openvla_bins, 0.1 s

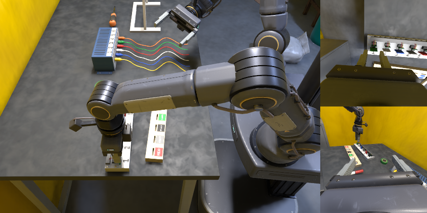R 34 -269 941, -63 67 -38, -76 -64 14, 110. L -120 131 737, 0 65 76, 0 -76 65, 35. Camera 1517, 0 -65 -76

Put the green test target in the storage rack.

128 128 128 128 128 128 255 128 130 130 128 128 128 81
